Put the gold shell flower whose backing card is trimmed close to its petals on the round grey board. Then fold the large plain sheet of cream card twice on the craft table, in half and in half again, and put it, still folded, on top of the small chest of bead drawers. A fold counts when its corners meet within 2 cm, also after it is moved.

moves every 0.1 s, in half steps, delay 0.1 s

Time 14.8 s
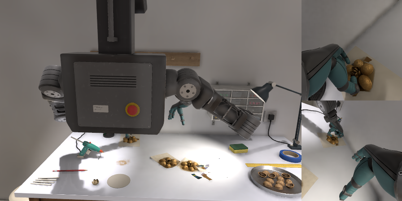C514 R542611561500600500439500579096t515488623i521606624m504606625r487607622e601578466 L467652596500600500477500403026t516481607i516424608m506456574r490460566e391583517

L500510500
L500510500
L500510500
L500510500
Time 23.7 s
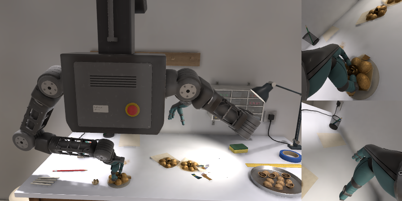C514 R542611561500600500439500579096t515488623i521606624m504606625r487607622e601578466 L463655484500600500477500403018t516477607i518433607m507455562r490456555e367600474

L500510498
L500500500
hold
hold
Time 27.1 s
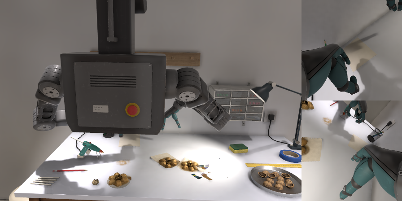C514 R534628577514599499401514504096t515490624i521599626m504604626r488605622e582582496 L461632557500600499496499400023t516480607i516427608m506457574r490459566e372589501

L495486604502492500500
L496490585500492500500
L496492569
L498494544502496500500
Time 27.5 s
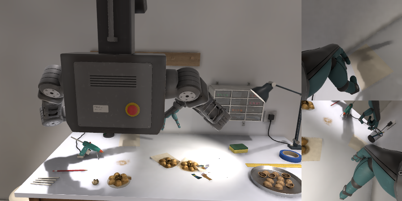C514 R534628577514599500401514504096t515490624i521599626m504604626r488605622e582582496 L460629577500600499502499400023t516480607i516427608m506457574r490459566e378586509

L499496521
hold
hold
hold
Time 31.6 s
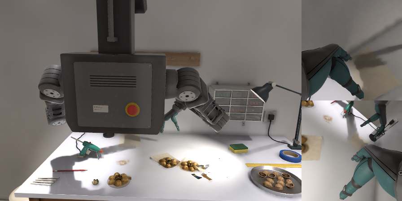C514 R533634577514599499401514504096t515490624i521599626m504604626r488605622e580584496 L462635587500600500504500400096t515510624i521401626m504396625r488395622e385586512

R485558499 L520576540e549508508
R487548499 L510568524502498500500e535510502
R490536500 L504554509e524512496
R496520501 L502530501
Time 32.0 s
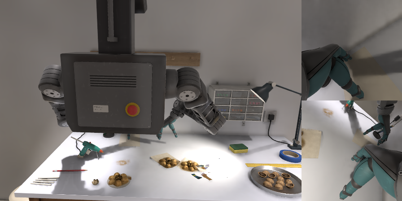C514 R530646577514599499401514504096t515490624i521599626m504604626r488605622e576587496 L467651595500600502506502400096t515510623i521399626m504396625r488395622e397589514

hold
hold
hold
hold
R500502500
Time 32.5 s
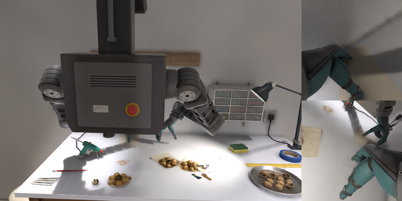C514 R529648577514599499401514504096t515490624i521599626m504604626r488605622e575588496 L467653595500600502506502400096t515510623i521399626m504396625r488395622e397589513

L500502500
R500504500 L503504497500510500500
R500504500 L508506490500524500500
R502506500 L512506483500536500500
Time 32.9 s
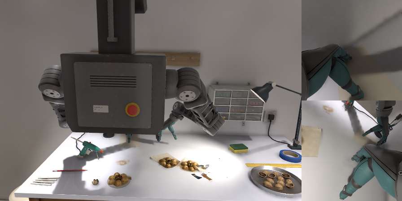C514 R530649577514599500401514504096t515490624i521599626m504604626r488605622e575588496 L467653595500600502502502400096t515510623i521398626m504396625r488395622e397589513

R500506500 L512506481500542500500
R502506500 L514506482500544500500
R500504500 L513506485500542500500
R502504500 L515504484500542500500
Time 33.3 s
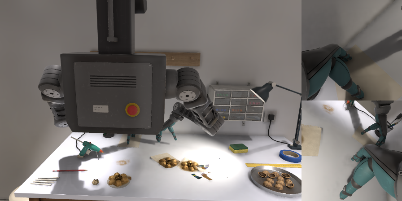C514 R530650577514599499401514504096t515490624i521599626m504604626r488605622e575588496 L470655592500600502473502404096t515510623i521398625m504396625r488395622e392588513

R500506500 L512504483500542500500
R500506498 L512504481500542498500
R500506498 L510504481500542498500
R502504500 L510506483500542500500
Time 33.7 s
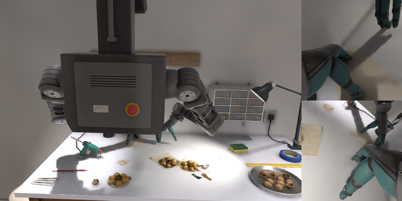C514 R530651577514599499401514504096t515490624i521599626m504604626r488605622e575588496 L473655588501600502447502415096t515510623i521398625m504396625r488395622e388586514

R502506500 L511506485500542500500
R500504500 L509506485500540500500
R500506498 L507506486500540500500
R500506498 L505506488500542500500t500500499
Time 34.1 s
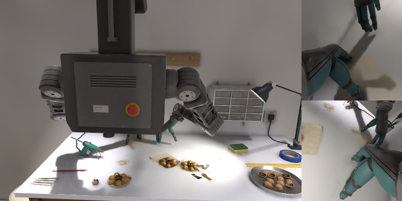C514 R530652577514599500401514504096t515490624i521599626m504604626r488605622e574588496 L475655586501600502425502434096t515510623i521398625m504396625r488395622e387582517

R500506500 L505506488500542500500
R500504500 L506506490500542500500t500499500
R502504500 L506506490500542500500t500497501m500500501
R501504498 L506506490498542500500t500495501i501498499
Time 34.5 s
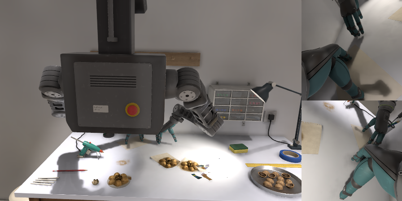C514 R530653577514599500401514504096t515490624i521599626m504604626r488605622e574589496 L477655584502600502409502458096t516511623i521398625m504395625r488395622e388579519

R502506500 L506506490498542500500
L504506491498544500500
R500504500 L504506493498544500500t498497501i500497499
R500504498 L502506493498544500500i500496499
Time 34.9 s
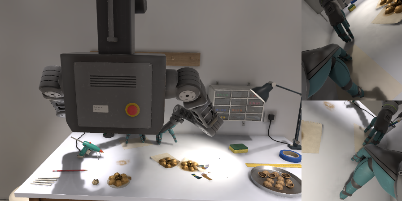C514 R530654577514599499401514504096t515490624i521599626m504604626r488605622e574589496 L478655582502600501401502490096t516508623i521399626m504394625r488395622e394579521

L501506496500542500500i500495498m501503500
R501504498 L499506496500534500500
L499506496i500499499m501503500
L499506496498506500500
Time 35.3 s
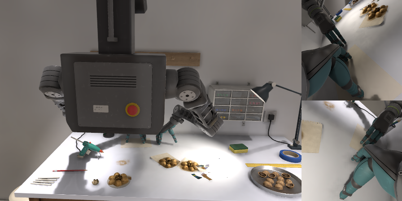C514 R530654577514599500401514504096t515490624i521599626m504604625r488605622e574589496 L478655582502600500401502512096t516508623i521395624m504395625r488395622e399579522

Li500501500
Lt498498500m500503500
Li500500501
hold
Lm500502501
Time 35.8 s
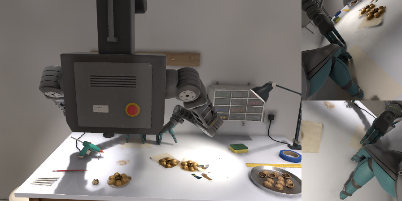C514 R530654577513599500401513504096t515490624i521599626m504605625r488605622e574589496 L478655582502600500401502512096t515508623i521396624m504396625r488395622e400579522

L497492497t499498500m500502501
L495470497
L474456496499500502500t500500501m500501500
L442458498499498506500t501503501m500498500
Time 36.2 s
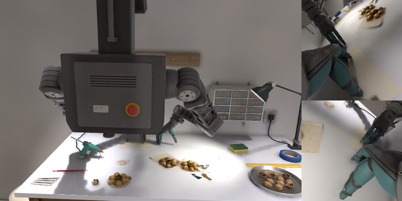C514 R530654577513599500401513504096t515490624i521599626m504605625r488605622e574589496 L478652582502600500401502513095t514506623i521396625m504398626r488395622e399578523

Rm501499500 L408472496500496510500t501504500e420476491
L394480495500494510500e414476484
Rm501499500 L389484494500494510500e417476479
R500502500 L390486496500494510500
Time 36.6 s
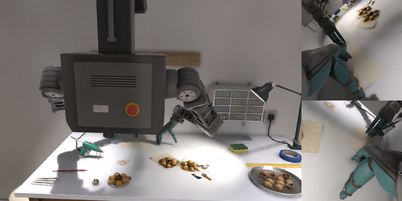C514 R530654577513599500401513504096t515490624i521599626m504605625r488605622e574589496 L462646581496600501401496510096t515510624i521396625m504396626r488395622e384574521

L394488495500494510500
Rm500499501 L400488496499494511500
L419490497500494508500
L438492499499496506500
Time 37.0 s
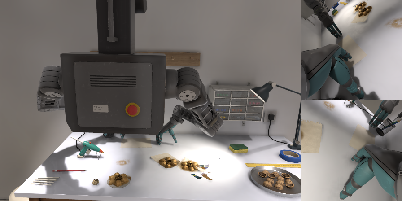C514 R530654577513599500401513504096t515490624i521599626m505604625r488605622e574589496 L441643580490599501401490506096t515511623i521396625m504396626r488395622e370570516

L462496497499498504500
L483498498
hold
hold
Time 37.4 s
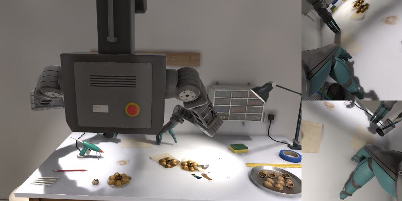C514 R530654577513599500401513504096t515490624i521599626m504604625r488605622e574589496 L432642580486599500401486504096t515511623i521396625m504396626r488395622e365568513

L500500500
Rm499500500
R495504503500498498500 L505506497500496500500
R484504512500494498500 L516514488500490500500
R476502518500492498500m499500500 L523528484500486500500e499506496
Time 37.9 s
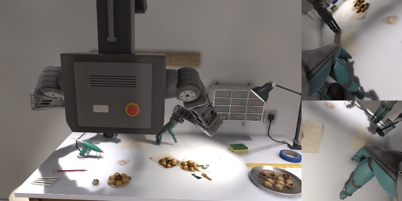C514 R530654577513599500401513503096t515490624i521599626m504603625r488605622e573589496 L432642580486599500401486502096t515511623i521396625m504396626r488395622e365568513

R473502523500490498500 L521540485500488500500
R474502521500490498500m499502500 L516544490500492500500
R480502517500492500500m499503500 L511540493
R486502510 L504526499
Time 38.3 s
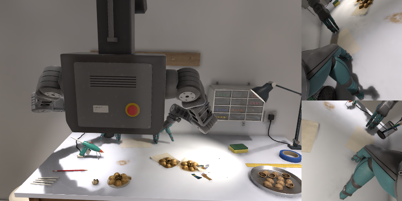C514 R525654582513599500401513496096t515490624i521599626m504603625r488605622e567588503 L437651577486599499401486495096t515511623i521396625m504396626r488395622e367571513

R493502506501498498500m500503500 L500514500
R497502503501498498500m500503500
hold
Rm499503500
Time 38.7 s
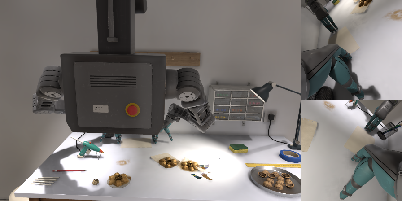C514 R524654582514599501401514494096t515490624i521599626m504603625r488605622e566587503 L437652577487599499401487495096t515511623i521396625m505396626r488395622e368572513

R500502498 Lm499499499
Rm499503500
hold
Rm500503500 L500502500
R496504499 L502504500
R487504499 L510504500
R479504497 L518504500m499500501
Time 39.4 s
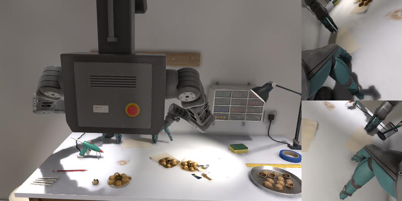C514 R523654582513599501401514494096t515490624i521599626m504605625r488605622e566587503 L437653577487599499401487495096t515511623i521396625m504396625r488395622e368572513

R472504497m500502500 L527504500
R472506497 L529506499m500498501
R470506497m501502500 L531508499
R470508497 L528508497m500495500
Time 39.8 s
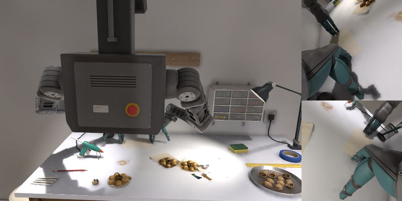C514 R519654582513599501401513494096t515490624i521599626m504603625r488605622e564588504 L442653578487599499401487495096t515511623i521396625m504400625r488395622e370573514

R468508496 L528508497
R472508495m500505500 L530508497m500492500
R469508493 L530508497m500492500
R469508493i500505498m499506500 L530508495m500492499
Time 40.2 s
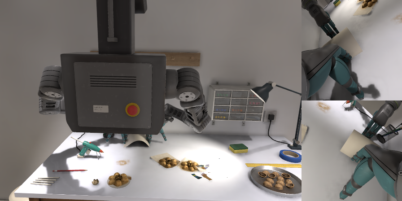C514 R513654582513599502401513494096t515490624i521599626m505603625r488605622e562588505 L448653579487599500401487495096t515511623i521395625m504399626r488395622e374574516

R469508493i500506498 L528508495m500492499
R469508493m499506500 L530508495m500492499
R469508493i501506498 L530508497i499502501
R469508493i501505498 L530508497
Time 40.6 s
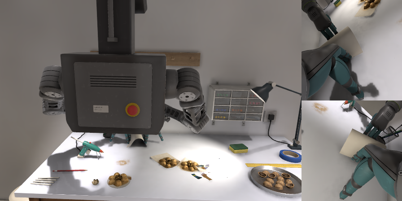C514 R507654582513599502401513494096t515490624i521602626m504604625r488605622e559589505 L453652579488599499401488495096t515511623i521394624m504396625r488395622e377575517

R469508493i500503499 L528508497i499503501
R469508493i500502499m500506499 L530508495i499503501
R469508493 L528508495
R474508494 L526508496m501495499
